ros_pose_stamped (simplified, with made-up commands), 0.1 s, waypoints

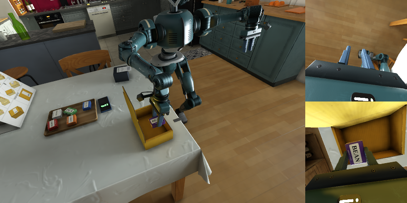R 596 -388 865, 1 -21 -98, -100 -2 -1, 47. L 378 338 961, 14 1 -99, -1 -100 -1, 33. Base. Camera 1044 -530 1392, -72 22 -66, 36 93 -9
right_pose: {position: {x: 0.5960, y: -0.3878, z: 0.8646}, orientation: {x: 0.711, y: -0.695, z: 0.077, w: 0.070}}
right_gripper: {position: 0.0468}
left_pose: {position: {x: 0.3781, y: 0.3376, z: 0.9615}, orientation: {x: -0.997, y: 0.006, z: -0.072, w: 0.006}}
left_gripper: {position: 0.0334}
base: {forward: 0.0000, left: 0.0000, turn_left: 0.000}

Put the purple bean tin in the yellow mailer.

right_pose: {position: {x: 0.5945, y: -0.4193, z: 0.8146}, orientation: {x: 0.711, y: -0.696, z: 0.076, w: 0.070}}
right_gripper: {position: 0.0369}
left_pose: {position: {x: 0.3782, y: 0.3374, z: 0.9616}, orientation: {x: -0.997, y: 0.004, z: -0.073, w: 0.007}}
base: {forward: 0.0000, left: -0.0002, turn_left: 0.000}
